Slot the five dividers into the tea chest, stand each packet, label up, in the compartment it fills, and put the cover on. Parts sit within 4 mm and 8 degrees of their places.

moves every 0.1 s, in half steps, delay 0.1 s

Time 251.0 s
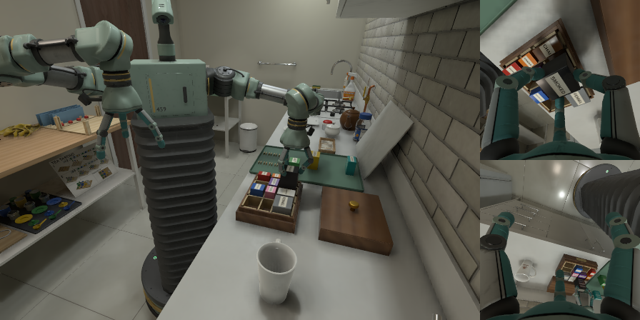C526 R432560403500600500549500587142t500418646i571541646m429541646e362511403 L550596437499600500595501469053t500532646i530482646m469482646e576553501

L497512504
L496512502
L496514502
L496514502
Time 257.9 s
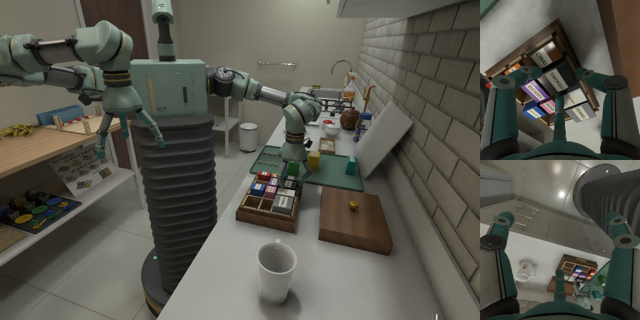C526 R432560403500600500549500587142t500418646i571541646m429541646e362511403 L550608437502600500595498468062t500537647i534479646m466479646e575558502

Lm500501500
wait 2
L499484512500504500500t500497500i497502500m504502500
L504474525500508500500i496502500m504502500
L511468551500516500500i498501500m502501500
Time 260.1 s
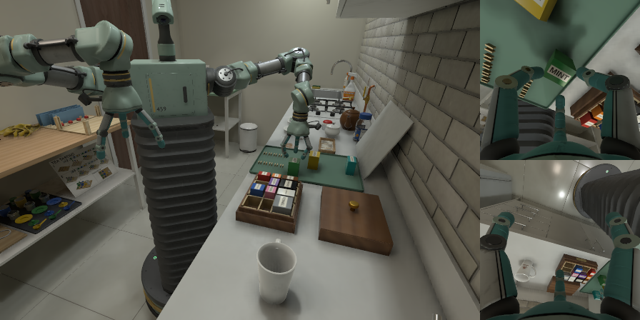C526 R432560403500600500549500587142t500418646i571541646m429541646e362511403 L565605489500600500569500428059t500538646i532481647m467482646e570517553

hold
hold
hold
hold
L498514501500506500500
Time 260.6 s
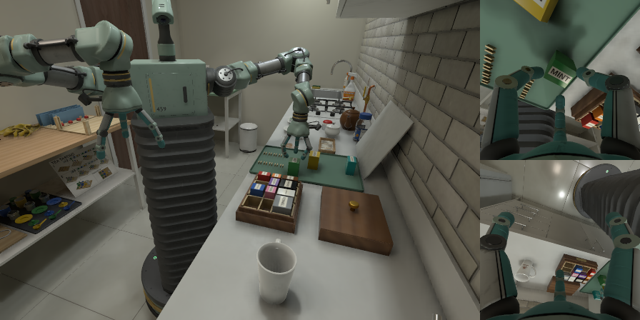C526 R432560403500600500549500587142t500418646i571541646m429541646e362511403 L565606489500600500569500428059t500538646i532481647m467482646e570517553

L499528498500510500500
L499540498
L500538500
hold
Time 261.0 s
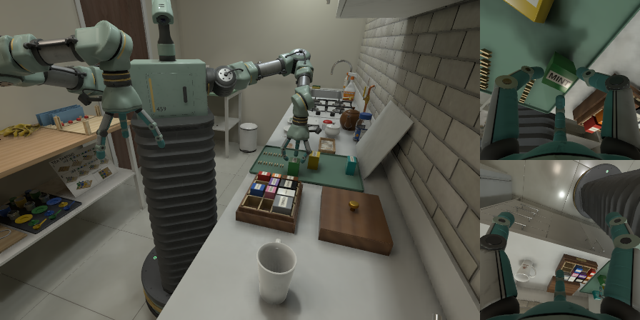C526 R432560403500600500549500587142t500418646i571541646m429541646e362511403 L565610489499600500566501425059t500538646i532481647m467482646e571518552

L496512502499502498500
L496502502
hold
hold
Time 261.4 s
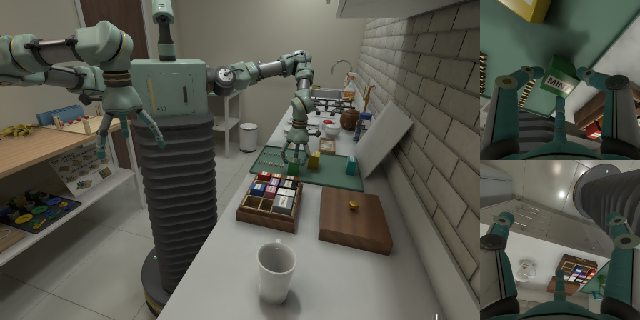C526 R432560403500600500549500587142t500418646i571541646m429541646e362511403 L565613489500600500566500425059t500538646i532481647m467482646e572520551

hold
hold
hold
L500496500
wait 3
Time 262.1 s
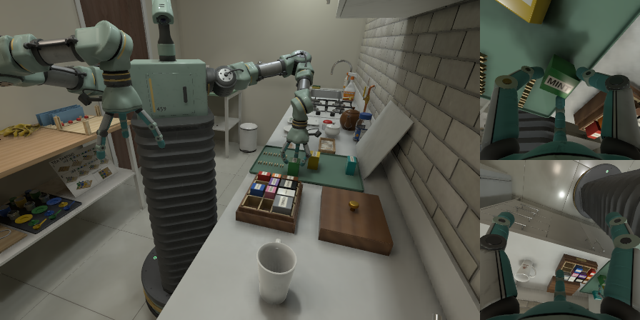C526 R432560403500600500549500587142t500418646i571541646m429541646e362511403 L565613489500600500566500424059t500538646i532481647m467482646e572520550

Lt500496500i496502499m503501500
Lt500495500i495503499m504502500
hold
Lt500495500i496502500m504502500
Lt500498500i498501500m502501500
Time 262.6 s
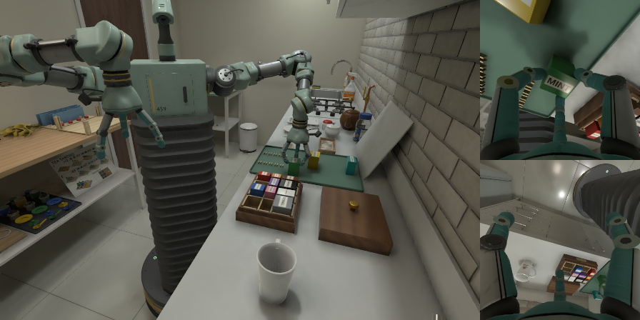C526 R432560403500600500549500587142t500418646i571541646m429541646e362511403 L565613489500600500566500425052t500534647i529483646m470483646e572520550

Lt500494498i493504498m507504498
Lt500491497i487507496m512507496
Lt500490496i486508495m514508495
hold
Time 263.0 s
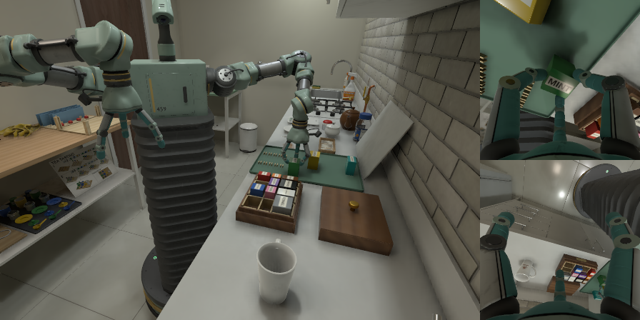C526 R432560403500600500549500587142t500418646i571541646m429541646e362511403 L565613489500600500566500425046t500531646i525486646m472483646e572520550

Lt500491497i491505496m512509495
Li491505497
hold
hold
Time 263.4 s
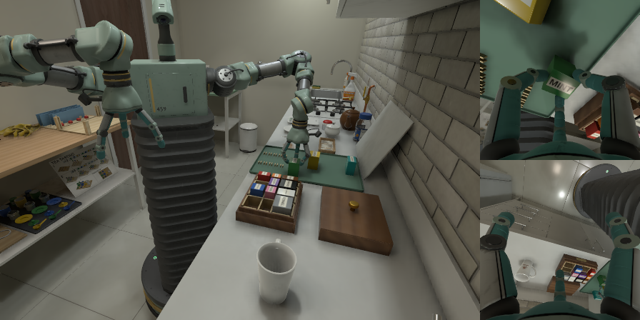C526 R432560403500600500549500587142t500418646i571541646m429541646e362511403 L565613489500600500566500425046t500531646i525486645m472483646e572520550

L496482502
L496462502m511510496
L496428500
L492402497
L481390485
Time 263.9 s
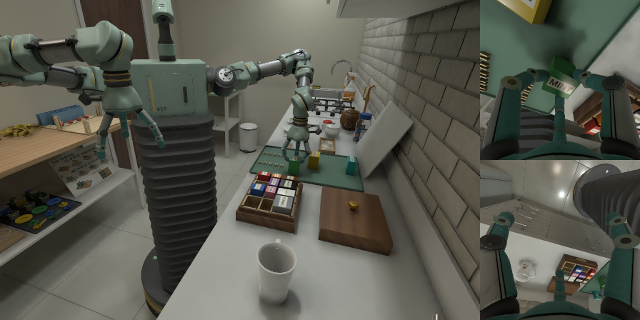C526 R432560403500600500549500587142t500418646i571541646m429541646e362511403 L565609489500600500566500425046t500531646i525486646m472483646e571518552

L466396470
L445420447
L428444427
L416470413
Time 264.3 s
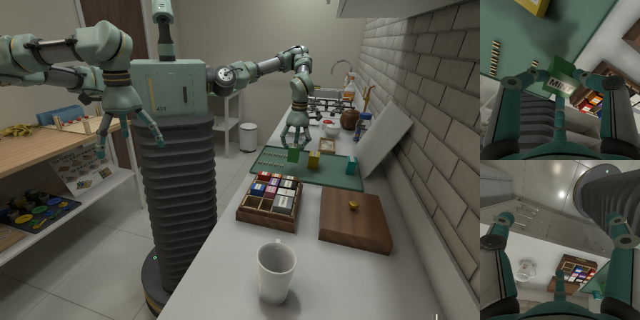C526 R432560403500600499549500587142t500418646i571541646m429541646e362511403 L560592483501600500566499424046t500531646i525486645m472484646e571518549

L410486405501500502500e552682358
L406496402i492504497m511511495e536702332
L402498400e514682310
L403496404e497624312
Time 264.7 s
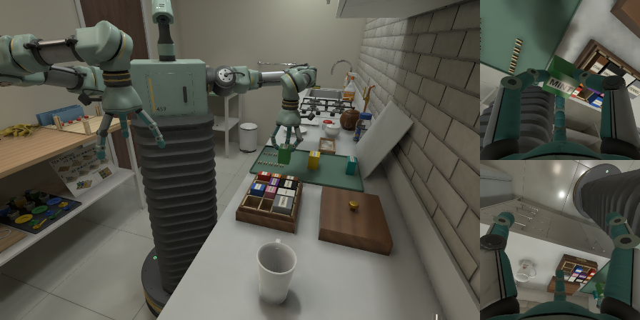C526 R432560403500600500549500587142t500418646i571541646m429541646e362511403 L549590470500600500565500424046t500531646i524486645m472484646e578538534

L407494409e488564326
L418494421e486520356
L430496431e482498379
L444506446e485492411
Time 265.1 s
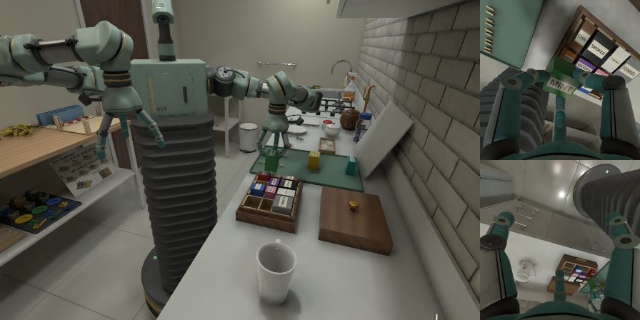C526 R432560403500600500549500587142t500418646i571541646m429541646e362511403 L533590454500600500566500425046t500532646i524486645m471484646e576553503

L455518458e485496433
L469524471500500500500
L478522480
L487512489
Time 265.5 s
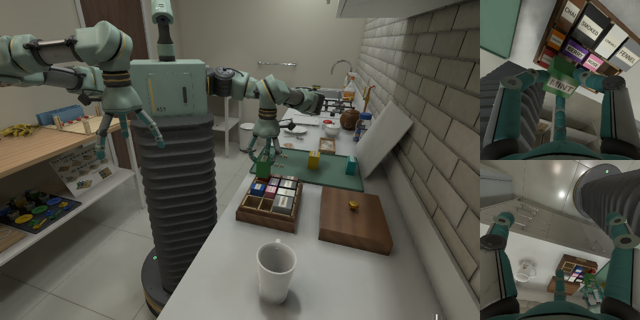C526 R432560403500600500549500587142t500418646i571541646m429541646e362511403 L527592448500600500566500425046t500532646i524486645m471484646e575552495

Lt500490497i494504498
hold
hold
hold
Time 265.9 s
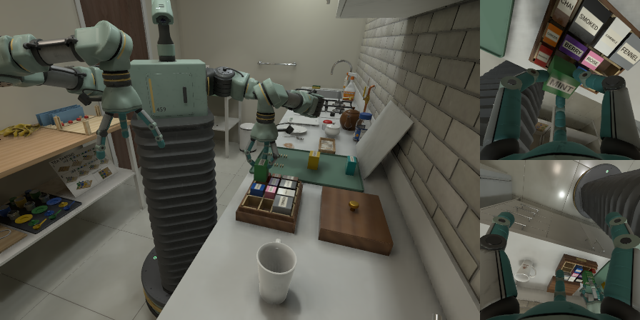C526 R432560403500600500549500587142t500418646i571541646m429541646e362511403 L526594446500600500566500425046t500532646i524486645m471484646e574553493

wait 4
L497498504i495504498m512511495
L497500504497504499500
L497502504494506497500
L498506501492506497500
L498510501
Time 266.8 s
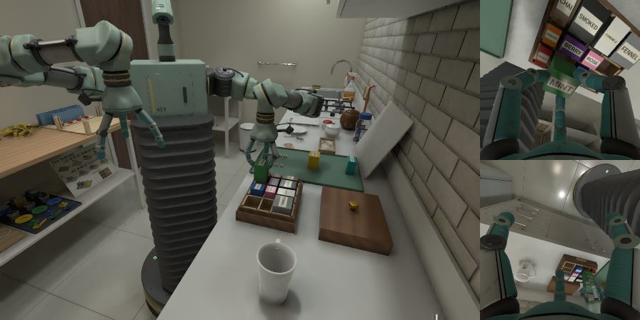C526 R432560403500600500549500587142t500418646i571541646m429541646e362511403 L526594446500600499564499424046t500532646i525486645m471484646e574553494

L496512502
L497514504
L496512502
L499514503
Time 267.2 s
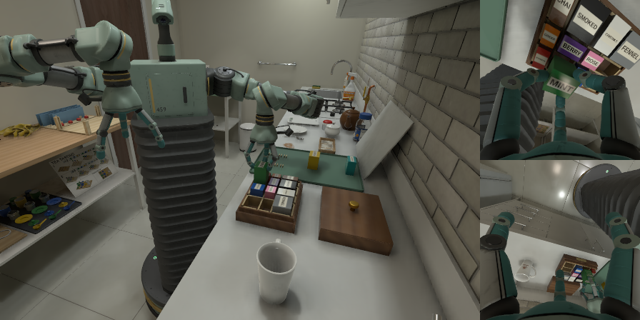C526 R432560403500600500549500587142t500418646i571541646m429541646e362511403 L526597446501600497564497423046t500532646i525486645m471484646e574555495

L498512501
L498514501
L498512501
L496514502t499489497i496503499m513512495
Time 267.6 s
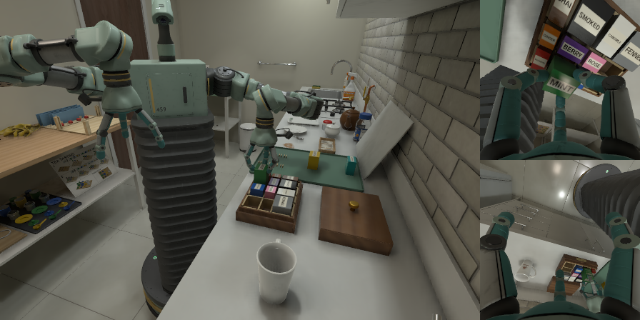C526 R432560403500600500549500587142t500418646i571541646m429541646e362511403 L526599446501600497564497423046t500532646i525486645m471484646e574556496

L497514504
L497514504
L499512503t499490497m511511495
L498512501
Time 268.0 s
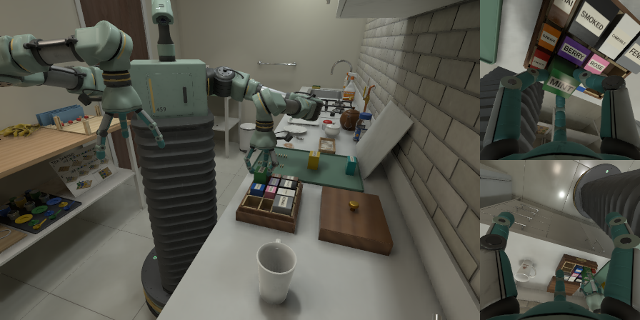C526 R432560403500600500549500587142t500418646i571541646m429541646e362511403 L526602446501600497564497423046t500532646i525486646m472485646e574557496

L498512501
L496514502
L496514502
L496514502
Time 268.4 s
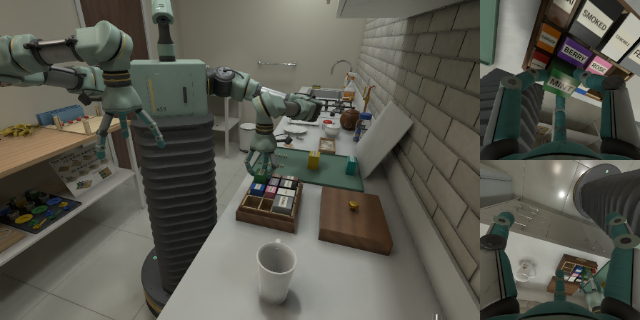C526 R432560403500600500549500587142t500418646i571541646m429541646e362511403 L526604446501600497564497423046t500532646i525486646m472485646e574558497

L498512501
L499512503
L499512503
hold
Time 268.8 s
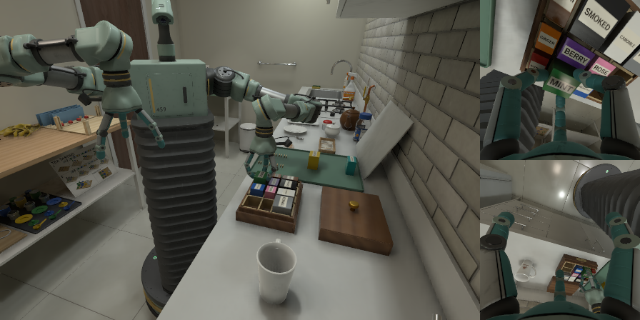C526 R432560403500600500549500587142t500418646i571541646m429541646e362511403 L526607446501600497564497423046t500532646i525486646m472485646e573560497

L496504502
hold
hold
hold
Lt499491497i496502499m510509496
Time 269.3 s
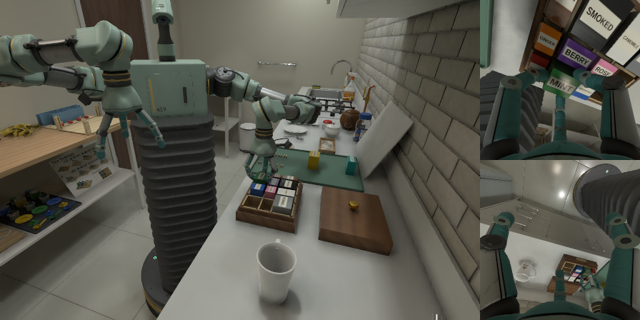C526 R432560403500600500549500587142t500418646i571541646m429541646e362511403 L526608446501600497564497423046t500532646i525486646m472485646e573560498

Lt500496499i498501500m504504499
Lt500501500i501500500m499500500
Lt500502500i502499500m498499500
Lt500503500i503498500m497499500
Lt500503500i503498500
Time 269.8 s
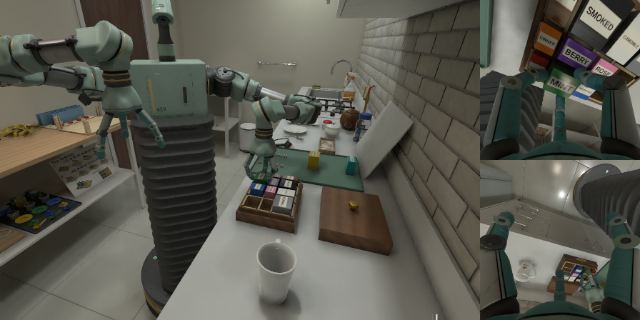C526 R432560403500600500549500587142t500418646i571541646m429541646e362511403 L526608446501600497564497423049t500534646i526486646m470483646e573561498

Li503498500m498499500
L499498503t500501500m500500499
Li503499500
hold
